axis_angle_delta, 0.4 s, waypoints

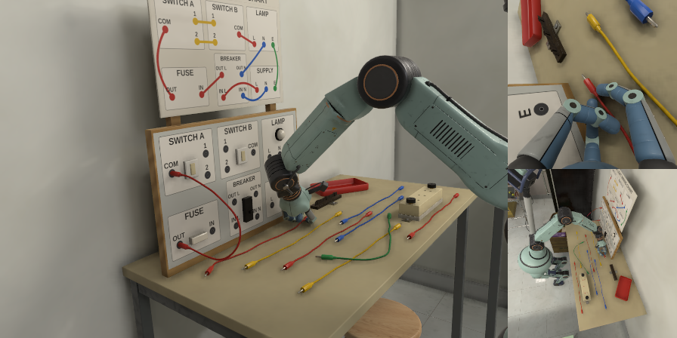R 575 -143 17, 21 -68 -71, -21 68 -71, 24, tips 0 28 102, 15 7 146, -14 8 146. Base. Camera -84 804 425, 65 -73 -21, -75 -66 -6

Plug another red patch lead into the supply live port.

position: 0.0 0.0 -1.0; rotation: 0.75 -0.65 -0.12 0.1; gripper: 3.3; thumb: 0.0 0.0 -0.1; index: 0.1 1.1 0.2; middle: -0.2 0.9 0.3
base: 0.0 0.0 0.0
